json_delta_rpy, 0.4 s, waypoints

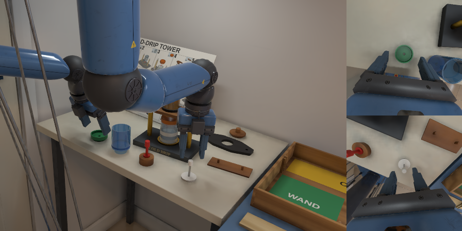R 408 -206 84, 0 0 -100, 64 -77 0, 44. L 382 142 52, 37 1 -93, 3 -100 0, 80. Base. Camera -289 -592 540, 76 50 -40, 58 -81 8

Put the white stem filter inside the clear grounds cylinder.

{"right": {"position": {"x": -0.3, "y": 0.0, "z": -25.5}, "rotation": {"roll": 0.0, "pitch": -0.2, "yaw": 0.0}}, "left": {"position": {"x": 0.0, "y": -0.3, "z": -0.2}}}
